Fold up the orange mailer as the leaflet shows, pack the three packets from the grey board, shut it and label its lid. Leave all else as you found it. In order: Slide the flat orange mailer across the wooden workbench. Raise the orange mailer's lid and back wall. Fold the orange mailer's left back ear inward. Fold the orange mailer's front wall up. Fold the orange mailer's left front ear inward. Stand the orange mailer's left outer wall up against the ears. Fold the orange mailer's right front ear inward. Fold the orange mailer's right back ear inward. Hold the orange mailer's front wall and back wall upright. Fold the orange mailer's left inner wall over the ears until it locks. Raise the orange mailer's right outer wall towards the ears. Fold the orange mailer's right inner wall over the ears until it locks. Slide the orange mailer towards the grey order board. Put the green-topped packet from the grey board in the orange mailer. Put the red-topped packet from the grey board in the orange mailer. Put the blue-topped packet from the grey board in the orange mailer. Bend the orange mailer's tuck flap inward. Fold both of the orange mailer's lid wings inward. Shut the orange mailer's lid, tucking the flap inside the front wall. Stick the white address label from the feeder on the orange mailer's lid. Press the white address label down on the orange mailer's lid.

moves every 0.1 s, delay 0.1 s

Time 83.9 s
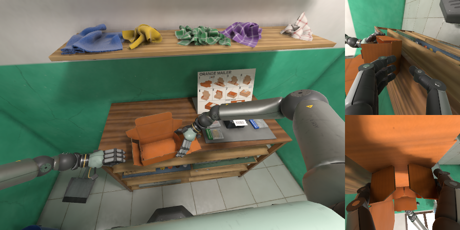C548 R505665349432571480528499404126t500426643i523575645m500573645r477579643e598564322 L433663324583550523452587487028t500524645i523478646m500478647r477478647e358566254 E493548

Rm500484504r500492503 L530487509499500504500
L530485507499499506500
L528486504500497506500
Rt500513504i500501499m500483504r500494502 L528488503502495505500e501497505
Ri500501500m500481505r500494503 L525491501505491505500e501499503
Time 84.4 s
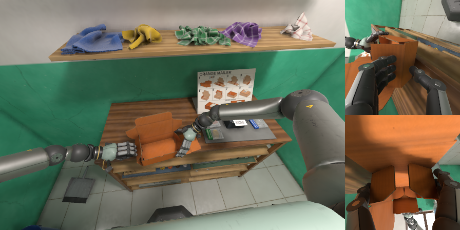C548 R505665349432571480528499404126t500426643i523574645m500573645r477578643e598564322 L448657329578557525445582485028t500524645i523478646m500478647r477478647e359565259 E493548

L522493500506490506500
L515496500503493509500
Rt500514504i500499500r500492503 L511499501499497511500t500499500i500499501
L509500501497499513500
L506501501497500511500
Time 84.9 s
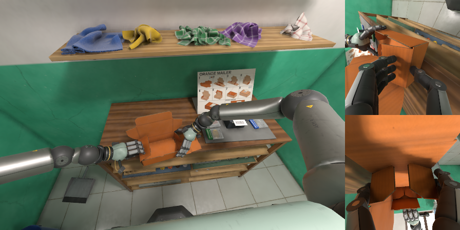C548 R505665349432571480528500404126t500426643i523575645m500573645r477578643e598564322 L456655330564567536434573482029t500525645i523478646m500478647r477478647e359564262 E493548

L504501500498500506500t500498500i500499501
L502501499499500502500
hold
L502500500
L503500500499500502500t500501500i500497500m500498500r500498500
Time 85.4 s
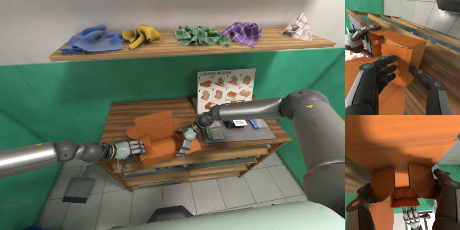C548 R505665349432571480528500404126t500425643i523574645m500573645r477578643e598564322 L457655330559573535428567480028t500524645i523478647m500478647r477478647e361563266 E493548

L505501502497500508500t500506500i500492500m500494500r500494500
L507501503496501514500t500507500i500491500
L508502503495500517500i500492500
Rt500515505m500480505r500494503 L508503502494500517500t500505499i500494500
L506503501494500517500e528488544
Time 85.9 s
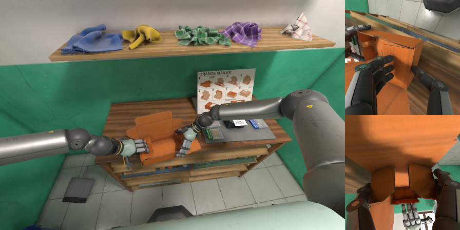C548 R505665349432571480528500404126t500425643i523574645m500573645r477578643e598564322 L459656331542586530416549477040t500530645i523470647m500472647r477472647e365561276 E493548

L504504500495500517500i500498500e532488543
Rm500482504 L503506500495500518500t500498500m500501500r500501500e537491543
Rm500480505 L502507500495499517500t500492499i500504500m500504499r500504499e541492540
L501511500495499517500t500491499i500505501
Rm500480505r500493504 L500516500495499517500t500491498m500504499r500504499
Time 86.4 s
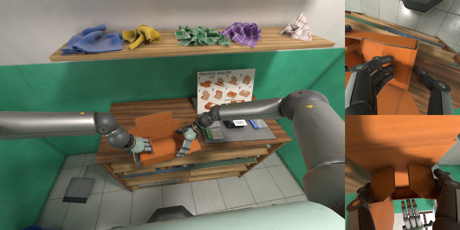C548 R505665350432571480528500404126t500425643i523574645m500573645r477578643e598564322 L460656332516596523406522474040t500531645i523468645m500473646r477474646e381555298 E493548

L502516501495500516500t500492498i500507500m500504499r500504499
Rt500516505r500491504 L502511500496500513500t500495499i500504500m500502500r500502500
Rm500482504r500489504 L501506499t500496500i500502500
L500503499500500503500
Rt500515504r500492503 Lt500498500i500499500m500500501
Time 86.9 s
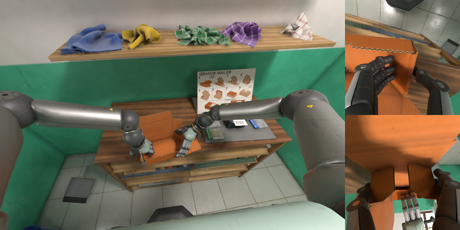C548 R505665349432571480528499404126t500425643i523574645m500573645r477579643e597564322 L460661332496598517404501473032t500527644i523473646m500477646r477477646e398555309 E493548

Rm500480505 Lt500499500i500498500m500499500r500499500
Rt500516504m500479505 L500503499t500493499i500501500m500502500r500502500
Rt500516505r500491504 L498504499t500491498i500504499m500503499r500503499
Rm500480505r500492504 L496505498t500489497i500506499m500505499r500504499
Rt500515505m500482505 L496506498t500489497i500507499m500506499r500504499
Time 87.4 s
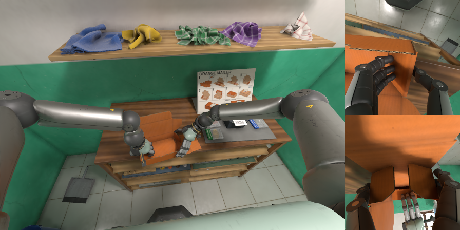C548 R505665349432571480528499404126t500425643i523574645m500573644r477579643e598564322 L460662332495598518404500474031t500525644i523473646m500476646r477479646e399555310 E493548

L496506498i500507499m500508499r500504500
Rt500515505i500501500r500493504 L496505498t500491498i500507499m500508498r500505499
Rt500514505 L496504498t500490498i500507499m500508498r500506499
L496503498t500490498i500507499m500508498r500507498
Rm500482505r500491504 L496502498t500490497i500507498m500509498r500508498
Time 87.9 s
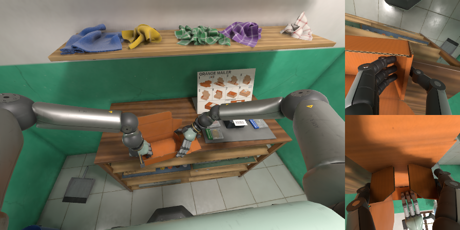C548 R505665349432571480528499404126t500425643i523576645m500573645r477581643e598564322 L458664331495598518404500474019t500518642i523479645m500481645r477483645e398556309 E493548

L496501498t500491497i500506499m500509498r500508498
Rm500481505r500490504 L496500498t500491497i500506499m500509498r500509498
L497500498t500491497i500505499m500509498r500509497
Rt500516505i500499501m500480505 Lt500491497i500505499m500509497r500510497
Rt500517505m500479505 L498499498t500490497i500506499m500510497r500511497
Ri500498501r500491504 Lt500489496m500511496r500512496
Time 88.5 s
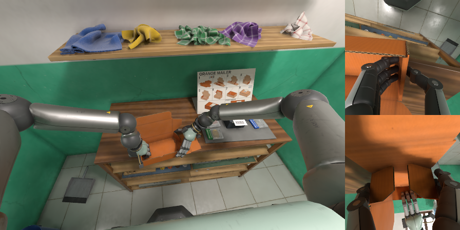C548 R505665349432571480528500404126t500424643i523575645m500573645r477579643e598564321 L457664331495598517404500474009t500512641i523485645m500486645r477486645e396556308 E493548

Rt500518505r500490504 L498499499t500488495i500507498m500512496
Ri500498500m500478505 Lt500486495i500508498m500513496r500513495
Lt500486494i500508497r500514494
Lt500485494i500509497m500513495r500515494
Rt500517505m500480505 L498499499t500484493i500510497m500514494
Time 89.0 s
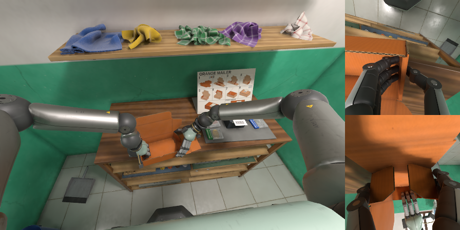C548 R504665349432571480528500404126t500425643i523573646m500573645r477579643e597564322 L457664331495598517403500474007t500512642i523486645m500487646r477487645e396556308 E493548

Lt500483492m500515494r500516493
hold
Lt500483492i500509497m500515494r500517493
R500499499500500500500t500516505i500501500m500481505r500492504 L500499499500499500500t500482491i500509496
hold
Lt500480490i500510496m500516493r500518492
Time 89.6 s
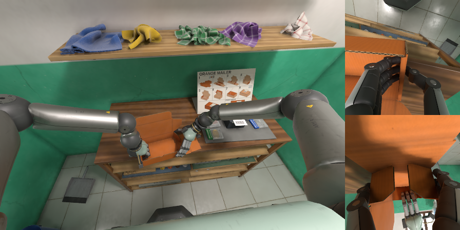C548 R505665349432571479528499404126t500425643i523573646m500573645r477579643e597564322 L456664331495598517404500473003t500510642i523489645m500489646r477489645e396556308 E493548

Rm500479505r500490504
Lt500479489r500518491
Rt500508503m500490503r500495502 Lt500478488i500510495m500517492r500519491
Rt500501500m500501500r500501500
Rt500499500i500501500r500502499 Lt500477487i500511495r500520490
Rm500501500
Rt500500501i500502500r500501500
Rt500500501i500502500m500501500r500501499
Rt500496500i500505498m500505500r500505497
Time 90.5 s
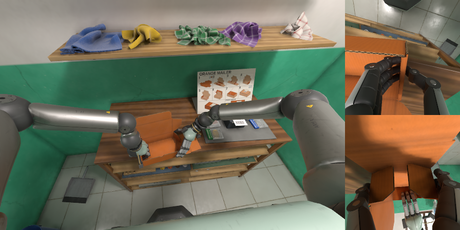C548 R505665349432571480528499404126t500422642i523576646m500575644r477582642e598564321 L457664331495598517404500473003t500510642i523489645m500489646r477490645e396556308 E493548

Rt500492496i500506496m500509496r500509493
Rt500490494i500508495m500509495r500511492
Rt500492494m500506496r500507495
Rt500496497m500503498r500502498
Rt500500499r500498501 Lt500479489i500510496r500518490
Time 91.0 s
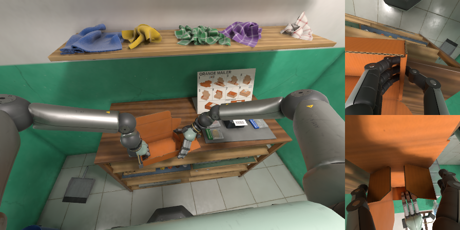C548 R505665349432571480528499404126t500413638i523584641m500584640r477592635e598564321 L456664331495598517404500473003t500510642i523489645m500490646r477490645e396556307 E493548

Rt500502501r500497502 L500500499t500485493i500507497m500513494r500515492
Rr500497502 L500501499t500486494i500506498r500515493
Rt500501501r500497502 L500502499r500514493
Rr500497502 L500504499t500483492i500508497m500514493r500516492
Rr500497503 L500505499t500480490i500510496m500516493r500517491
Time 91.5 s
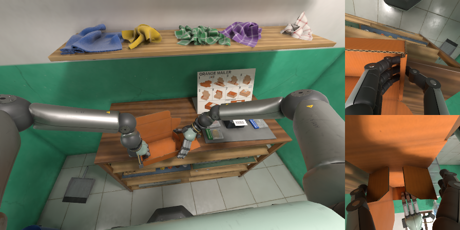C548 R505665349432571480528500404126t500414638i523585640m500585640r477588637e598564322 L456664331495598517404500473003t500511643i523489645m500490645r477490645e396556308 E493548

Rr500497503 L500507499t500477488i500511495m500517492r500519490
L500508499
Lt500474485i500512495m500515494r500514494
Rt500501501
hold
hold
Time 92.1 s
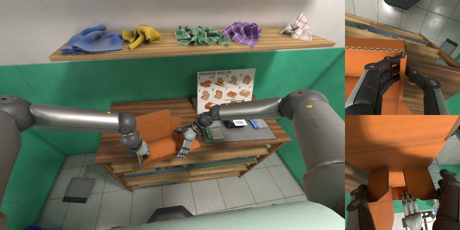C548 R505665349432571480528500404126t500413638i523585640m500585640r477585640e597564322 L456665331495598517404500473003t500510642i523489645m500490645r477490645e396557308 E493548

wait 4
R500499499501500500500t500502501
hold
hold
hold
Rt500501501 L500500500500500500500
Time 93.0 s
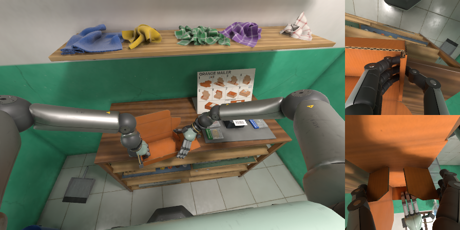C548 R505665349432571480528500404126t500414639i523585640m500585640r477585640e598564322 L456665331495598517404500473003t500510642i523489645m500490645r477490645e396557308 E493548

hold
hold
hold
L500499499
hold
hold
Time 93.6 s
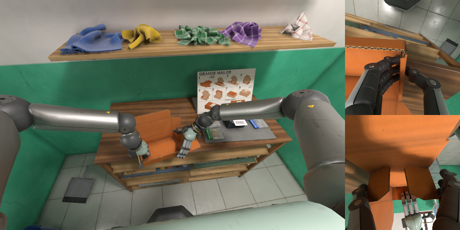C548 R505664349432571480528500404126t500414639i523585640m500585640r477585640e598563321 L456664331495598517404500473003t500510642i523489645m500489646r477490646e396556307 E493548

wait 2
Lt500487494i500507498m500508497r500508497
Lt500501500i500501500m500501500r500501500
Rt500501500 Li500499500m500499500r500499500
hold
Lt500500499i500499500m500499500r500499500
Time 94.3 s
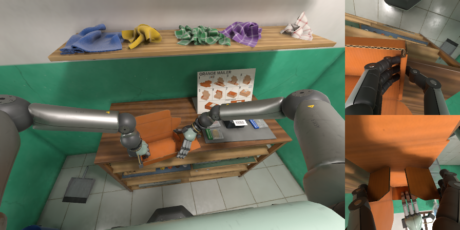C548 R505664349432571480528500404126t500414639i523585640m500585640r477585640e598563321 L457664331495598517404500473006t500512643i523488646m500488646r477489646e396556307 E493548

Rt500500499 Li500499500m500499500r500499500
Rt500499500 Lt500501500i500498500m500498500r500498500
Rr500499500 Li500498499r500498499
Li500498499m500498499
Lt500501499
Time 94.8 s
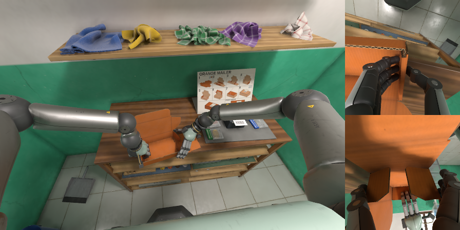C548 R505665349432571480528500404126t500413638i523585640m500585640r477585640e598564321 L457664331495598517404500473010t500514643i523485646m500486646r477486646e396556307 E493548

Lm500500499
hold
Rt500501500 L500496499498500499500i500501500
L500490499495500499500t500503502i500498502m500499501r500498501
Rt500501500 L500483501494500499500t500498501i500500501m500501500r500501500
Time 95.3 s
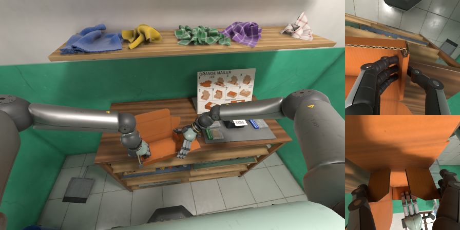C548 R505664349432571480528500404126t500413638i523585640m500585640r477584640e598563321 L457664331496599516404500473014t500516642i523483645m500484646r477485645e396556307 E493548

Rt500501500 L500479504494500498500t500493498i500503499m500504499r500503499
L499477507494500498500t500490497i500505498r500505499
L499478507495500498500t500493498i500504499
Rt500499500i500498501m500499500 L499484506497500499500t500497499i500501500m500502499r500503499
R499500498500500500500t500504502i500496502m500497501r500498501 L500493503t500499500i500499501m500501500r500502500
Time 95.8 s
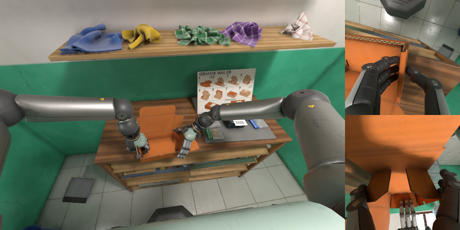C548 R505664349432571481528500404126t500413637i523585640m500585640r477585640e598563321 L456653333498600505404500473010t500514643i523485645m500485646r477485646e394550307 E493548

Rt500509505i500493503m500495503r500496502 Lt500501501i500498501m500500501r500501500
Rt500513506i500493503m500494503r500495502 L500499500500500500500t500501501i500498501m500499501
R499499498r500495502 Li500498501r500501500
Rt500508504 L500499499t500501500r500500499
Rt500504503r500497502 Lt500497499r500501500
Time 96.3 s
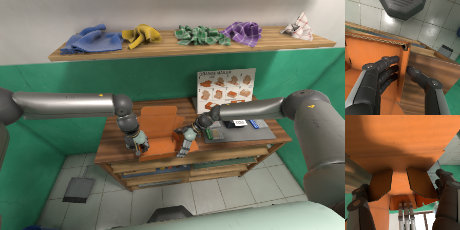C548 R505664349432571481527500404126t500418640i523578644m500579643r477582641e598564321 L456652334499600504404500473015t500517645i523484646m500485647r477484647e395549307 E493548

Ri500499501m500499501 L500502499t500487495i500505498m500506498r500507498
Rt500502502m500500501 L500505499t500475487i500511495m500512495r500513495
Rr500497502 L500506500t500468481i500516493m500517493r500518492
Rt500502501m500501500r500498502 L501506500t500472483i500512495m500514494
Rt500502501i500501500 L502506500i500510497m500513495r500515494
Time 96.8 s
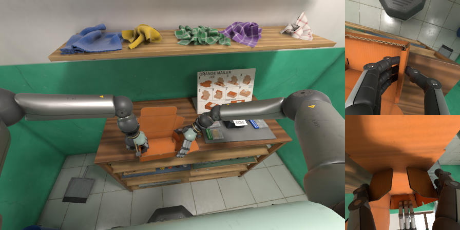C548 R505664349432571481527500404126t500416640i523576645m500578644r477582642e599563321 L456654334498600504404499473004t500511642i523490643m500489645r477488645e395550307 E493548

Rt500501500 L502506500i500509497
Ri500502499m500501499r500498501 L502506500
Rt500501501 L502506499m500512495
Rm500501499r500499500 L501506499
L501506500
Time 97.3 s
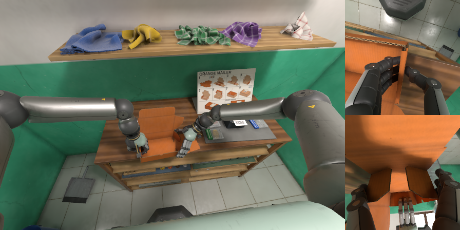C548 R505665349432571481527500404126t500414639i523578644m500579643r477582642e599564321 L456657334498600504404499473003t500511642i523491644m500490645r477489645e395552307 E493548

Rm500501500 L501506500
L502506500
L502507500
L501506500
L501506499t500474484m500511496
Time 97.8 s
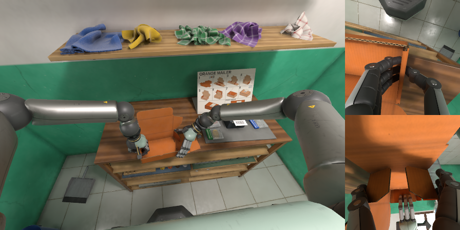C548 R505665349432571481527500404126t500413638i523578644m500580643r477581642e599564321 L456661334499600504404500473003t500511642i523491644m500490645r477489645e396555307 E493548

L501506499
L502506500
L502506500
L501507500
L501509500
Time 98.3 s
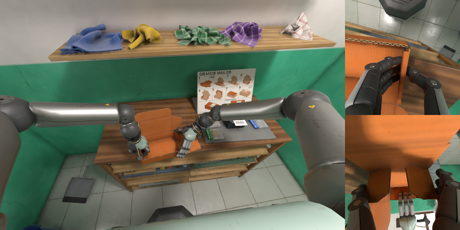C548 R505665349432571481527500404126t500413638i523578644m500580643r477581642e599564321 L456664334499600504404500473003t500512642i523491643m500491644r477490645e396557307 E493548

L501511500t500474485i500509497m500512495
L501512500
L501512500
L501513500
hold
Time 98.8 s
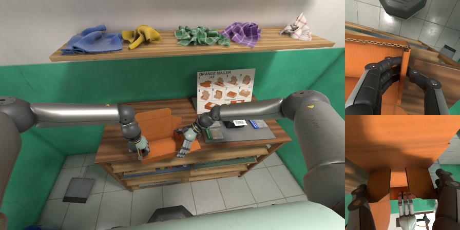C548 R505665350432571481527500404126t500413638i523578644m500580643r477581642e598564322 L456665335498600504404500473003t500511642i523491643m500491644r477490644e396557308 E493548

L501513500
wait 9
L501514500
hold
L501513500
hold
hold
R507495502t500503501i500501499m500501499 Lt500485493i500505498m500507497r500507497
R517491504t500501500i500505498m500504498r500503499 Lt500499500i500501500m500501500r500501500
R522489506t500497498i500509495m500507495r500506496 Lt500501500i500499500m500499500r500500501
R524487507t500495496i500509494m500508495r500507495 L501508499r500499500
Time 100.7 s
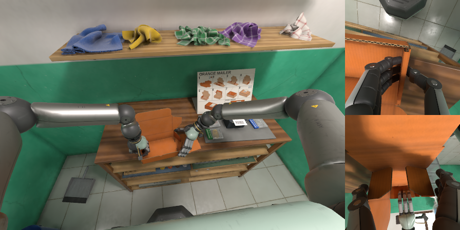C548 R509663350432571481527500404126t500415639i523579643m500581642r477582642e601562321 L456665335499600504404500473004t500512642i523491643m500490644r477489644e396558309 E493548

R527480507r500505496 L501492498t500500499i500499500m500499500
R530474505t500497498m500503498 L500478497i500498500m500499500r500499499
R528474504 L500470497t500503500i500495500m500496500r500496500
R522480504 L499468498t500511502i500489502m500487501r500488501
R512489503 L499472499t500518502i500485502m500485501r500485501
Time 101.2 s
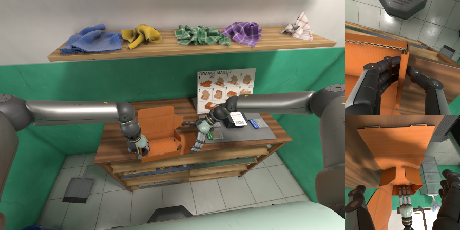C548 R523652353432571481528501404126t500410636i523588637m500588638r477588637e610554314 L456659334499600504404500473009t500515642i523489644m500488645r477487645e395555307 E493548

L499479499t500518502i500483502m500484501r500484501
L499488499t500516501i500484501m500485501r500486501
Lt500514501i500485501m500486501r500487501
Lt500514501i500486501m500487501r500487501
Lt500514500i500487500m500487500r500487500
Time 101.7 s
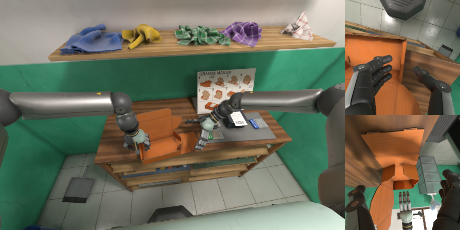C548 R527649354432571480528500404126t500409636i523588637m500588638r477588637e612552313 L456649334499600504404500473051t500535644i523467646m500467646r477467646e394549306 E493548

Lt500514500i500487500m500488500r500488500
Lt500513500i500488500m500488500r500488500
L498500499t500513500i500488500m500488500r500488500
Lt500513500i500488500m500488500r500488500
L498500498t500514500i500488500m500488500r500488500
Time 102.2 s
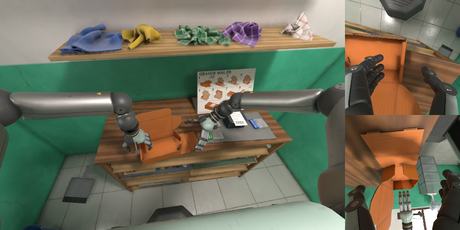C548 R527649354432571480528500404126t500409636i523588637m500588638r477588637e612552313 L456650334499600504404500473087t500553645i523449647m500449647r477449647e394549306 E493548

Lt500513500i500488500m500488500r500488500
Lt500513500i500488500m500488500r500488500
Lt500510500i500488499m500488499r500488499
Lt500500502i500497501m500497501r500497501
Lt500503500i500496500m500496500r500496500
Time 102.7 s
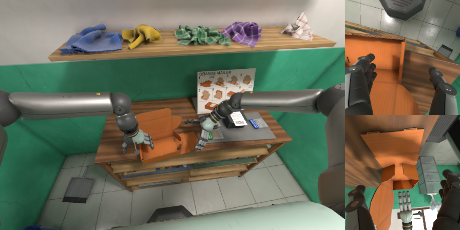C548 R527649354432571481528500404126t500409636i523588637m500588638r477588637e612552313 L456650334499600504404500473124t500572645i523430647m500430647r477430647e393549306 E493548

Lt500503499
hold
Lt500503499
hold
hold
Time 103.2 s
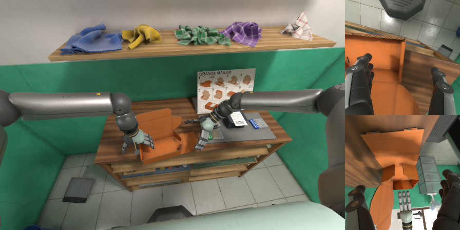C548 R527649354432571481528500404126t500409636i523588637m500588638r477588637e612552313 L456650334499600504404500473126t500576645i523426647m500426647r477426647e393549306 E493548

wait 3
Rt500501502i500493506m500493506r500493506
Rt500510507i500481509m500481509r500481509
Rt500510506i500480509m500480509r500480509
Rt500511507i500480508m500480508r500480508
Rt500526511i500480505m500479505r500480505
Rt500525510i500479504m500479504r500479504
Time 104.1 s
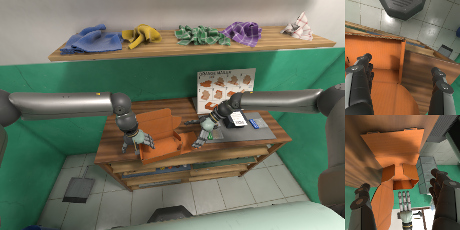C548 R527649354432571481528500404126t500418642i523567647m500568648r477567647e612552313 L456650334499600504404500473126t500576645i523426647m500426647r477426647e393549306 E493548

Rt500520507i500479503m500479503r500479503
Rt500514503i500479501m500479501r500479501
Rt500511502i500479500m500480500r500479500
Rt500511501i500483499m500484499r500483499
Rt500512501i500487498m500488498r500487498
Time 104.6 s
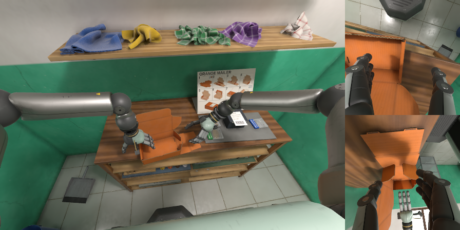C548 R527649354432571481528500404075t500444651i523536651m500536651r477536651e612552313 L456650334499600504404500473126t500576645i523426647m500426647r477426647e393549306 E493548

Rt500513499i500491497m500492497r500491497
R501499497499502500500t500513499i500493497m500493497r500493497 L502499500
R506497487492509501500t500513498m500495498 L514498504e514497509
R512496476485517503500t500513497m500497499 L528496509
R517495470482521504500t500513496m500498499 L537495512500500500500e536489519
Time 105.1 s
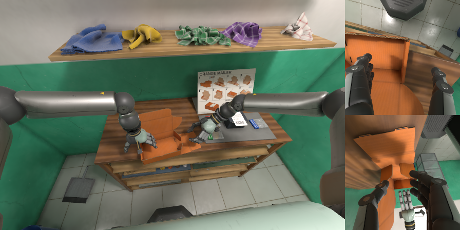C548 R529649350430569481519492402046t500461650i523524647m500524648r477524647e615553311 L460650336499600504404500473126t500576645i523426647m500426647r477426647e396549307 E493548

R519495467480523504500t500513495 L539495512e540487518
R515496469479524504500t500509496 L538494513
R511499472479523504500 L536496512
R507501477479523504500 L535497513500500499500
R505505479478524504500 L536500513
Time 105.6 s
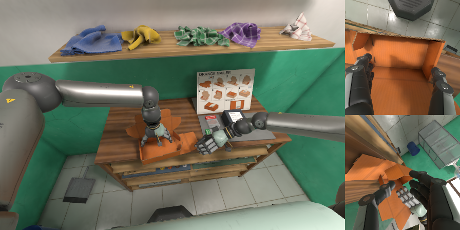C548 R536648335418557491479455413030t500475645i523524647m500523647r477524647e630559292 L481648343499600503404500473126t500576645i523426647m500426647r477426647e415546316 E493548

R504506480479524505500 L537502511
R505506480479524505500 L536505510500500500500
R505506480479523504500 L529511508
R504506480480523504500 L519517506500500499500e524512501
R503506480479524504500 L508525504e516515501
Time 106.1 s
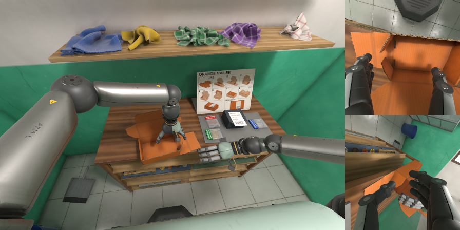C548 R538652325413549508453424454030t500475645i523524647m500523647r477524647e637562277 L499652349499600502404499473126t500576645i523426647m500426647r477426647e435550320 E493548

R502505480479524504500 L500529502e510516500
R502504482480523504500 L498528500
R503507482481522504500 L498528500
R499515487486516505500 L498522500
R494524494492510507500 L497515499
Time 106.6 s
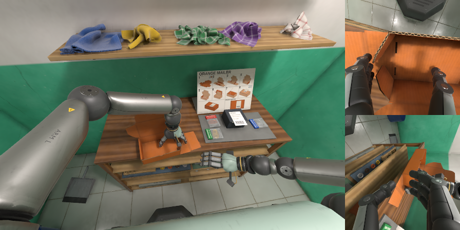C548 R541655316417549527451413507030t500475645i523524647m500523647r477524647e641561266 L500666350499600502404500473126t500576645i523426647m500426647r477426647e441558320 E493548

R488534501498505510500 L498508499
R484541505503501511500
R482543506504500512500
R483542505504501511500e467555521
R485538504504501510500e467552512
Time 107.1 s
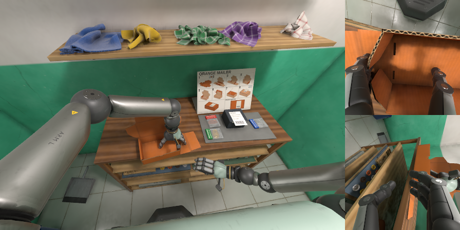C548 R533675318410531531471405511030t500475645i523524647m500523647r477524647e631580279 L500670350500600502404500473126t500576645i523426647m500426647r477426647e441561319 E493548

R487532503504500508500e469546503
R492518502502500505500e481527499
hold
hold
hold
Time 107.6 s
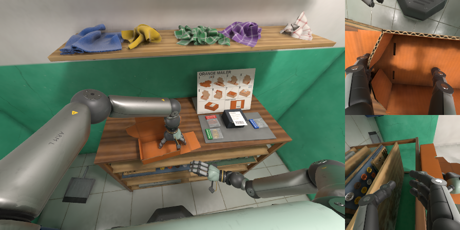C548 R529686320407520532481402507030t500475645i523524647m500523647r477524647e619599282 L500670350500600502404500473126t500576645i523426647m500426647r477426647e441561319 E493548

R499499499
hold
L499498499
R499499498
hold
R499499499
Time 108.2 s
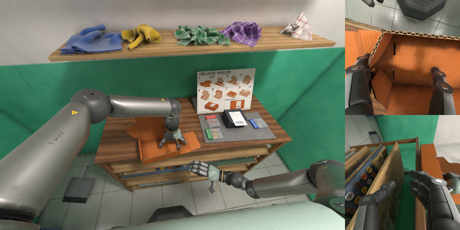C548 R529686319408521532480402507030t500475645i523524647m500523647r477524647e619599282 L500669350500600502404500473126t500576645i523426647m500426647r477426647e441561319 E493548

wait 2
L499501499
L499503499
L499505499
L499506499
L499507499
